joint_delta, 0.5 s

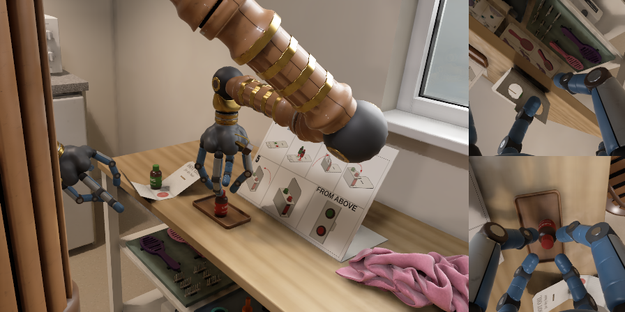R joints 77 54 -111 122 49 -93 -39, 487 -274 98, 0 0 -100, 0 100 0, 42, tips 0 -30 179, 31 0 179, 0 31 179, -31 0 179. L joints -21 -29 6 124 27 -56 -35, 456 57 41, 50 -50 -71, -51 49 -71, 35, tips 0 28 179, 146 0 157, 0 -27 179, -146 0 157. Torso joints 442. Base. Camera -530 -529 603, 91 20 -37, 24 -97 6

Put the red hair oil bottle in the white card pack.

R503493483483484519494480t500512500i491500500m500491500r510500500 L500500500500500500500501t500500500i500500500m500500500r500500500 B500500500
